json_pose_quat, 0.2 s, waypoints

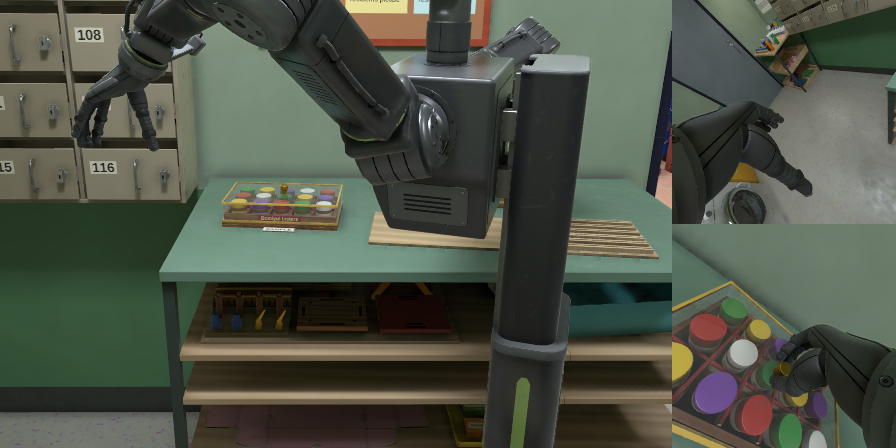R 95 -794 73, 0 0 -100, 14 -99 0, 21, tips 13 25 104, 20 59 105, 6 59 105, -8 34 49, -18 33 45. L 462 236 349, 0 0 -100, -100 0 0, 81, tips 13 10 103, 18 -89 104, 3 -90 105, -11 -90 102, -24 -88 86. Base. Camera -138 1068 581, 30 -89 -34, -95 -32 1
{"right": {"position": [0.095, -0.794, 0.073], "rotation": [0.001, -0.998, -0.070, 0.000], "gripper": 0.021, "thumb": [0.013, 0.025, 0.104], "index": [0.020, 0.059, 0.105], "middle": [0.006, 0.059, 0.105], "ring": [-0.008, 0.034, 0.049], "little": [-0.018, 0.033, 0.045]}, "left": {"position": [0.462, 0.236, 0.349], "rotation": [0.001, 0.707, -0.707, -0.001], "gripper": 0.081, "thumb": [0.013, 0.010, 0.103], "index": [0.018, -0.089, 0.104], "middle": [0.003, -0.090, 0.105], "ring": [-0.011, -0.090, 0.102], "little": [-0.024, -0.088, 0.086]}, "base": [0.000, 0.000, 0.000]}

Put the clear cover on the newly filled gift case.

{"right": {"position": [0.094, -0.780, 0.126], "rotation": [0.000, -0.998, -0.070, 0.005], "gripper": 0.060, "thumb": [0.012, 0.003, 0.104], "index": [0.020, 0.075, 0.105], "middle": [0.006, 0.075, 0.105], "ring": [-0.008, 0.034, 0.053], "little": [-0.018, 0.033, 0.048]}, "left": {"position": [0.463, 0.235, 0.349]}, "base": [0.001, 0.000, 0.000]}
